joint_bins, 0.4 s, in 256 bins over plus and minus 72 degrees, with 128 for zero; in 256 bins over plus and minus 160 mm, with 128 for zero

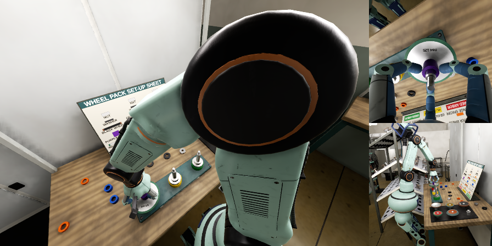R joints -35 7 131 -7 35 7, 273 199 970, 1 1 -100, 83 56 1, 37, tips 0 -27 132, 23 14 132, -22 12 132. Torso joints 281. Base. Head -36 44. Camera 39 162 1536, 58 -43 -69, -59 -80 0

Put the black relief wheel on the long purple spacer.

134 114 122 132 148 117 203 128 100 140 154 142 140 101 144 140 128 128 128 128 128 128
